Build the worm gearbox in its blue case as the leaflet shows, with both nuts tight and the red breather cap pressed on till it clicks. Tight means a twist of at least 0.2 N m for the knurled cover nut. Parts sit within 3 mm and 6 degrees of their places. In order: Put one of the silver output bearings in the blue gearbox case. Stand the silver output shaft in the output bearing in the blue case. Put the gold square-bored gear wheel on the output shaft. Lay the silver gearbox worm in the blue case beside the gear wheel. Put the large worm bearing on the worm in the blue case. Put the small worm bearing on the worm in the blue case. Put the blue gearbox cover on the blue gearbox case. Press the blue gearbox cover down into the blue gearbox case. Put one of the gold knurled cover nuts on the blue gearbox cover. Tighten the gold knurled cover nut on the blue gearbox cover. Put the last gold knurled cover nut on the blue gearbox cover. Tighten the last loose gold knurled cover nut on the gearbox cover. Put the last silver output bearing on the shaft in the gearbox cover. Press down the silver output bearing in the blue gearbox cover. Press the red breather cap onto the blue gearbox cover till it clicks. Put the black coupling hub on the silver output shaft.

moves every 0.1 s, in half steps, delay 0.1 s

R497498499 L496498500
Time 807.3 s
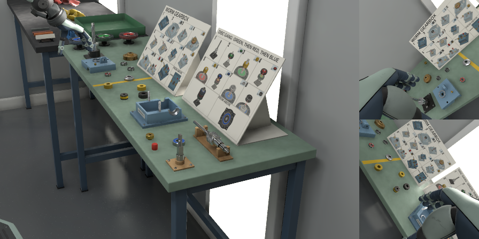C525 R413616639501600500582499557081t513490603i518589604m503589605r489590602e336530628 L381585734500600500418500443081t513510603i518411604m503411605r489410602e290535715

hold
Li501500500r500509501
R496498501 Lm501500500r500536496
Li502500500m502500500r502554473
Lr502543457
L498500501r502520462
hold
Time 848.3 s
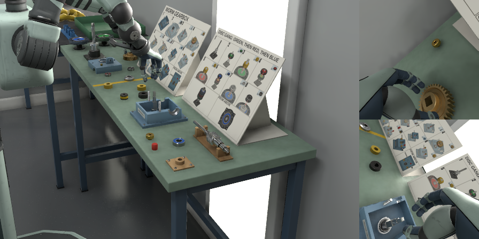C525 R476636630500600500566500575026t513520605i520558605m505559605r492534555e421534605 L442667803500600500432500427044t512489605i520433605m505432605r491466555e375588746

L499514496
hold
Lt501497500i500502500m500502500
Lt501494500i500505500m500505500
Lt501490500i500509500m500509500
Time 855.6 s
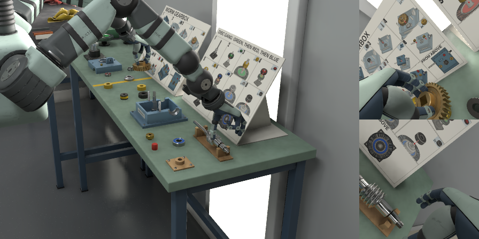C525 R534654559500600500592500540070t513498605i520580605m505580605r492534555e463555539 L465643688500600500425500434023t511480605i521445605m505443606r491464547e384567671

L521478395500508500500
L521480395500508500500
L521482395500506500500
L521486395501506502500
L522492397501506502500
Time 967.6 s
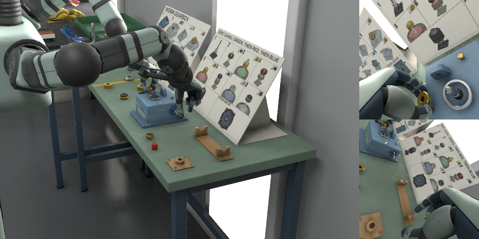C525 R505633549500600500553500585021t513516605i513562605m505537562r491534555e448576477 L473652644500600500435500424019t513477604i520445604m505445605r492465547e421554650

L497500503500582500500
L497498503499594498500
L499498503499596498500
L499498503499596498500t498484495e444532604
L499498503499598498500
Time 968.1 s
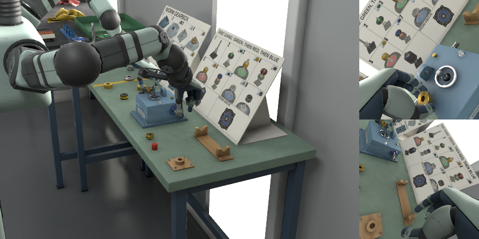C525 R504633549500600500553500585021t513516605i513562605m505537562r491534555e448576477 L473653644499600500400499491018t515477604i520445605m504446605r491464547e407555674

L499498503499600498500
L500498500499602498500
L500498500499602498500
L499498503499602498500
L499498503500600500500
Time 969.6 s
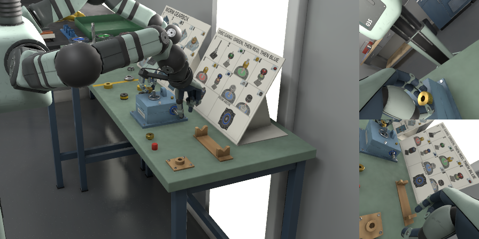C525 R505633549500600500553500585021t513516605i513562605m505537562r491534555e448576477 L473653644500600500577500564021t513478605i520443605m504444606r491464547e429572656

L496500501500478500500i500499500m500499500
L496498501500448500500t500503500i500496500m500496500
L496498501500422500500i500497500m500497500
L496498501499406498500m500497500r500500501
L496498501499402498500t500502500r500501504e439480575
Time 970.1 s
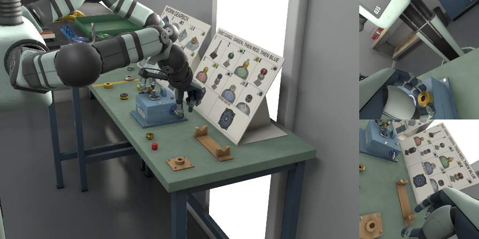C525 R505633549500600500553500585021t513516605i513562605m505537562r491534555e448576477 L473653644500600501543500590028t513480604i520440605m504440606r491464547e422568668

L496498500497402499500
L497498499500402500500m501500500r501501505
L500498500500402500500r501501505
L498498501499402498500
L498498501499402498500
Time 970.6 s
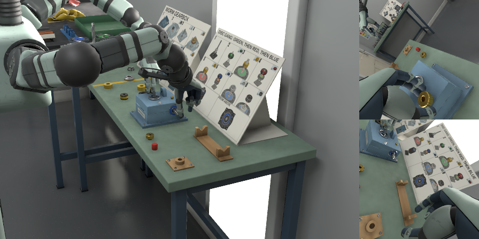C525 R504633549500600500553500585021t513516605i513562605m505537562r491534555e448576477 L473653644499600500454499589030t513482604i520440605m505439606r492466554e406563682

L498498501500402500500r500500501
L498498501500400500500e494482491
L500498500500400500500
L500500500500402500500
L500500500500404500500
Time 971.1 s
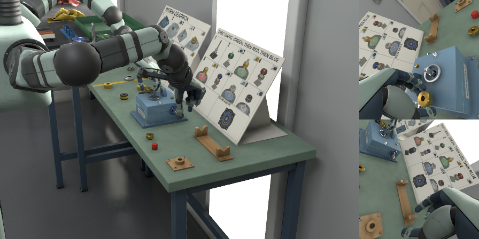C525 R504633549500600500553500585021t513516605i513562605m505537562r491534555e448576477 L473653644499600500401499516030t513482604i520440605m505439606r492466555e406557677

L499498498502404499500
L499498498502404499500
L498498501502408499500t500498500i500502500m500503499
L498500501500424500500t500496500i500504500m500506499
L498500501500444500500t500496500i500504500m500505500
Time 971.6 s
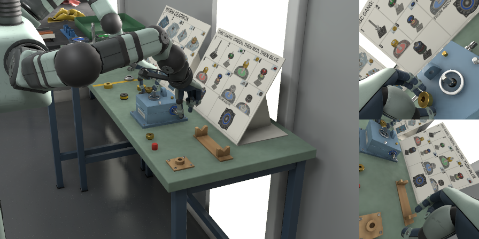C525 R505633549500600500553500585021t513516605i513562605m505537562r491534555e448576477 L473652644500600500423500436027t513481604i520441605m505441605r492466555e420553652

L496500501500464500500t500496500i500504500m500504500
L496500501500480500500t500499500i499500500m499500500
Lt500493498i499502499m500503498r500500499
Lt501487496i499505498m500506497r500500497
Lt502484495i499508498m500507497
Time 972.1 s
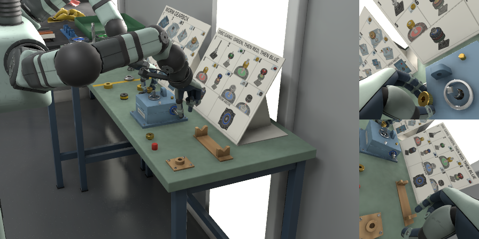C525 R504633549500600500553500585021t513516605i513562605m505537562r491534555e448576477 L473652644500600500440500420020t513477604i520444605m505444605r492466554e422555647

hold
L498498501499508498500m500508498r500500498
L498498501499528498500r500500498e489498528
L497498503500552500500t501485496r500500498
L498498501500576500500
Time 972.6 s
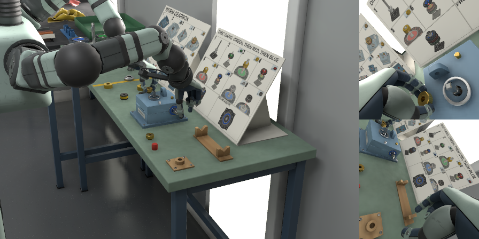C525 R504633549500600500553500585021t513516605i513562605m505537562r491534555e448576477 L473652644500600500425500434019t513477604i520445605m505446605r492466550e419554653

L498500501500592500500m499506497r500500498
L498498501499596498500
L498498501499596498500e441530607
L498498501500598500500r500499499
L498498501500598500500
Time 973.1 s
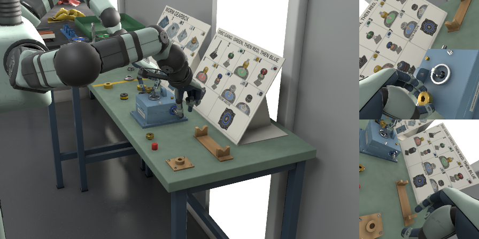C525 R504633549500600500553500585021t513516605i513562605m505537562r491534555e448576477 L473653644500600500401500515019t514477604i520445605m504446604r492466548e405558679

L498498501500600500500
L498498501499600498500t498485496r499499499
L498498501499600498500
L498498501500600500500
L498500501501600502500
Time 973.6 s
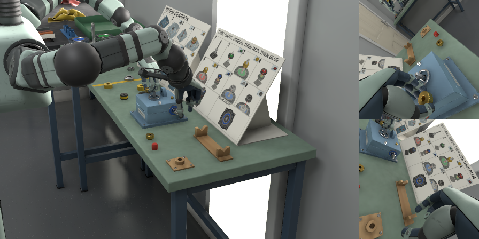C525 R504633549500600500553500585021t513516605i513562605m505537562r491534555e448576477 L473653644501600500452500588019t514476604i520444605m504445604r491464547e407564682

L498500501501600502500
L497498499501600502500
L497500499501600502500
L497500499501600502500
L496500500503596501500t498491497i499506498m501505498
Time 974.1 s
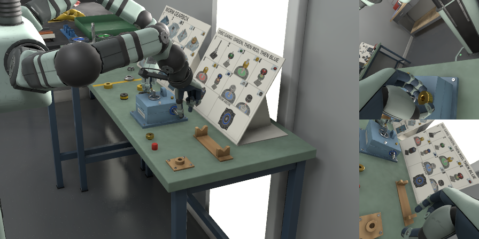C525 R505633549500600500553500585021t513516605i513562605m505537562r491534555e448576477 L473653644500600499542500591019t514476604i520444605m504445604r491464547e423569667

L496500500503578501500t499497500i500502500m500502500
L496498500501558502500t500501500i500499500m499500500
L496498501501536502500m500499500
L496500501t500500499i500499500
L496500501500482500500t500501500i500499500m500499500
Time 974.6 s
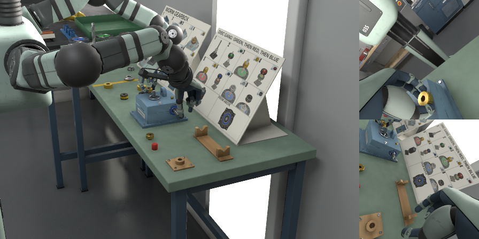C525 R505633549500600500553500585021t513516605i513562605m505537562r491534555e448576477 L473653644500600500578500562022t514478604i520443605m504443605r491464547e430572656

L496500500500452500500t500503500i500497500m500497500
L496498501500426500500t500503500
L496498501500410500500
L496498501499402498500r500501503e442482576
L496498501499402498500t500501500r500501504
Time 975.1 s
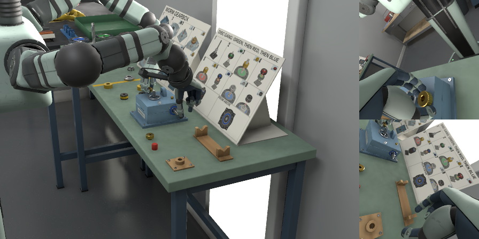C525 R505633549500600500553500585021t513516605i513562605m505537562r491534555e448576477 L473653644500600500520500598028t513481604i520440605m504441605r491464548e419568671

L496496501500402500500m501499500r500501504
L497496499500402500500t499501500r501501505
L499498498500402500500
L500498500499402498500r500501503
L498500501499402498500r500500502e472490515
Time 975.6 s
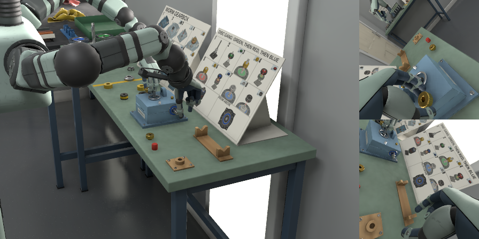C525 R504633549500600500553500585021t513516605i513562605m505537562r491534555e448576477 L473653644499600500434499575029t513482604i520440605m505440605r492466554e404563683

L498498501500402500500
L498498501500400500500
L500498500500402500500
L500500500500404500500
L500500500502404499500e561476408
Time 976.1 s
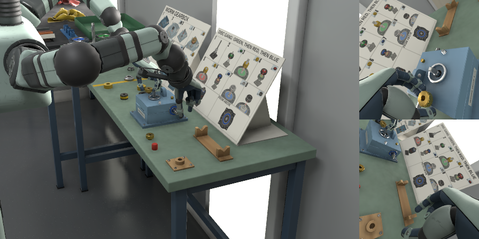C525 R504633549500600500553500585021t513516605i513562605m505537562r491534555e448576477 L473653644499600499400499494030t512482604i520440605m505440605r492466556e408556674

L499500498502402499500
L499500498500404500500t500499500i500502500m500501500
L498498501500420500500t500496500i500505500m500504500
L496500501500440500500
L496500501500462500500t500496500i500505500m500504500
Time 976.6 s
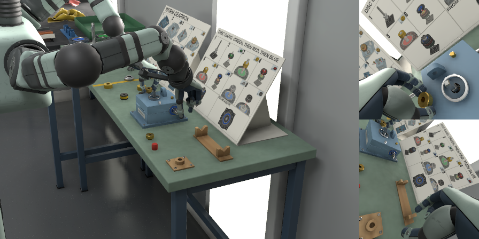C525 R505633549500600500553500585021t513516605i513562605m505537562r491534555e448576477 L473653644500600500433500426023t513479604i520443605m505443605r492466556e421555651

L496500501500478500500t500496500m500504500
Lt501497500i500502500m500501500
Lt501491498i499504499m500503499r500500498
Lt502485495i499507497m500506497
Lt502484495i499508497r500500497
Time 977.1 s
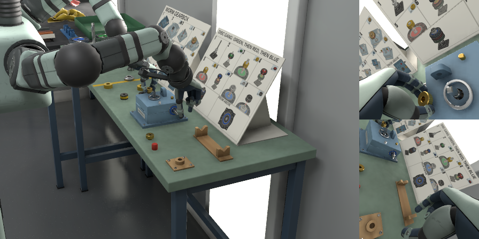C525 R504633549500600500553500585021t513516605i513562605m505537562r491534555e448576477 L473653644500600500440500420020t512477604i520445605m505444605r492466554e422555649

Lt502483495i499510497m499509497
Lt502487496i498508498m499507498r500500498
L498498501500512500500t502489498i498507499m500506499r500500498
L498498501500534500500t502489497r500500498
L496498501500560500500m500505498r500500498
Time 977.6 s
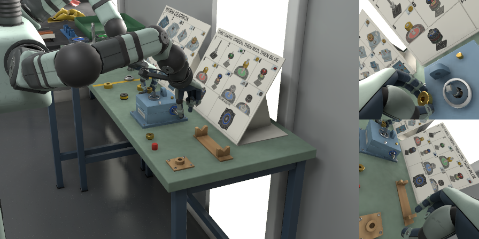C525 R505633549500600500553500585021t513516605i513562605m505537562r491534555e448576477 L473653644500600500431500428019t513477604i520445606m505445605r492466551e421554651

L496500501499582498500r500500498
L498500501499594498500e448510608
L498498501500596500500t500488497r500499498
L498500501500596500500
L498500501499598498500t499487496i499508497m500505498
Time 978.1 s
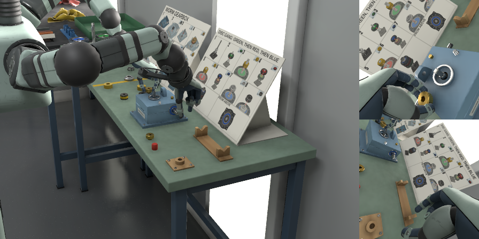C525 R504633549500600500553500585021t513516605i513562605m505537562r491534555e448576477 L473653644499600500400499502019t514477604i520445606m505446605r492465548e407557676

L498498501499600498500t499485496i499509497m500506498r500499499
L498498501500600500500t500483495m500507498
L498498501500600500500
L498498501499600498500e526526496
L498500501500600500500t500484495
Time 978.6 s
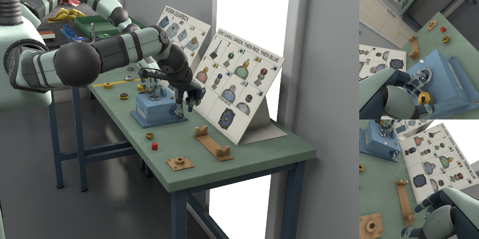C525 R504633549500600500553500585021t513516605i513562605m505537562r491534555e448576477 L473653644500600500441500581018t514477604i520446605m505446605r492464547e405564683

L498498501502600499500
L498500501502600499500
L498500501501600502500
L498500501501600502500
L498500501503600501500
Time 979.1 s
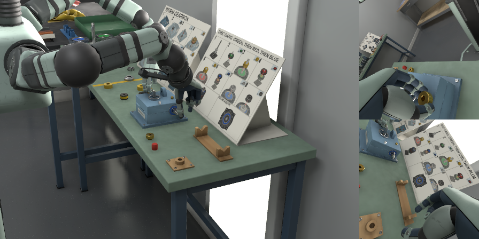C525 R505633549500600500553500585021t513516605i513562605m505537562r491534555e448576477 L473653644500600499530501595018t514476604i520445605m505446605r492464547e421569670

L496500501503590501500t499491498i499505499m500504499
L496500501503570501500t500499500i500501500m500501500
L496498501501550502500t500501500i500499500m500499500
L496500501500530500500
L496500501500504500500t500501500i500499500
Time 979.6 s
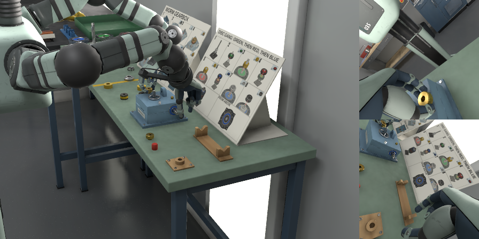C525 R505633549500600500553500585021t513516605i513562605m505537562r491534555e448576477 L473653644500600499578501563022t514478604i520444606m505444606r492464547e429572656

L496498501502474499500t500501500m500499500
L496498501500444500500t500504500i500496500m500496500
L497498499500420500500m500496500
L497500499500406500500r500500501
L496498501499402498500t499501500r500501504e440484577
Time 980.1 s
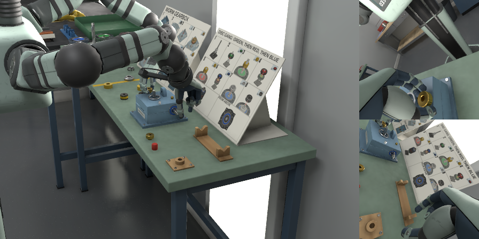C525 R505633549500600500553500585021t513516605i513562605m505537562r491534555e448576477 L473653644500600500533500594029t514482604i520440606m505440606r492464547e422569668

L496498501499402498500
L498496501500402500500m501500500r500501505
L497498499500402500500r500501504
L497498499499402498500r500501504
L500498500499402498500
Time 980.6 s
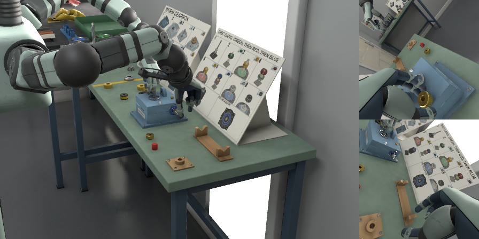C525 R504633549500600500553500585021t513516605i513562605m505537562r491534555e448576477 L473653644499600500444499583030t513482604i520440606m505439606r492466554e405564683

L500498500499402498500e478488509
L498498501500400500500
L498498501500400500500
L500498500500402500500
L500500500500404500500
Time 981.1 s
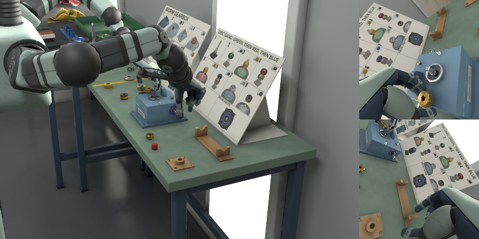C525 R504633549500600500553500585021t513516605i513562605m505537562r491534555e448576477 L473653644499600500400499506030t513482604i520440606m506439606r492466555e406558678

L499500498500404500500e564478406
L499500498502404499500
L498500501502408499500t500497500i500504500m500504500
L498500501500426500500t500495500i500506500m500506500
L498500501500446500500i500506500m500506500
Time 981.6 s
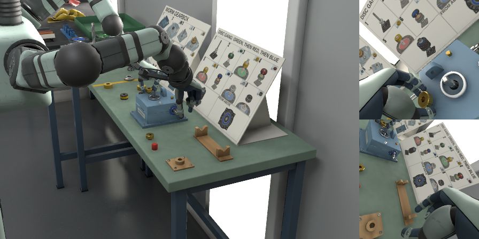C525 R505633549500600500553500585021t513516605i513562605m505537562r491534555e448576477 L473653644500600500428500431025t513480604i520443606m506443606r492466555e420555654

L496500501500466500500t500496500m500504499
L496500501500482500500t500498499i499502499
Lt501491498i499505498m499505498r500500499
Lt502485496i499508498m499507497r500500497
Lt502488497i499506499m500506498
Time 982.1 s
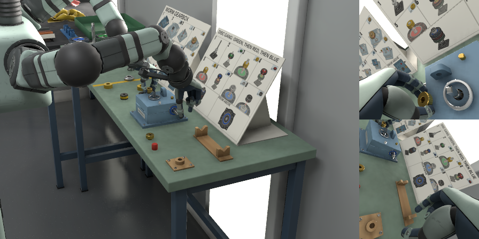C525 R505633549500600500553500585021t513516605i513562605m505537562r491534555e448576477 L473653644500600500440500420020t512478604i520446605m505445605r492466554e423556649

Lm500506498
L496498501500508500500i499506498r500500498
L496498501500530500500r500500498
L496500501500556500500
L496500501500578500500r500500498
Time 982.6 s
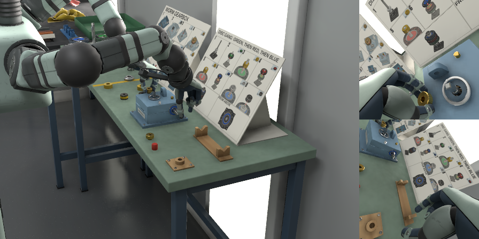C525 R505633549500600500553500585021t513516605i513562605m505537562r491534555e448576477 L473653644500600500424500435019t514477604i520446605m505446605r492466551e420554654

L496498501499592498500e446506605
L496498501499596498500t500488497i499507498r500500498
L498498501500596500500t500486496i498508497m500507497r500499498
L498498501500598500500t499484495i498509497
L498498501500600500500
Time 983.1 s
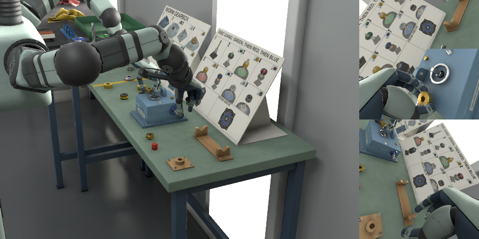C525 R504633549500600500553500585021t513516605i513562605m505537562r491534555e448576477 L473653644500600500401499517019t514477604i520446605m505446605r492466548e405559680

L498498501499600498500r500499499e481536540
L498498501499600498500
L499498503500600500500
L499498503500600500500
L498498501500600500500
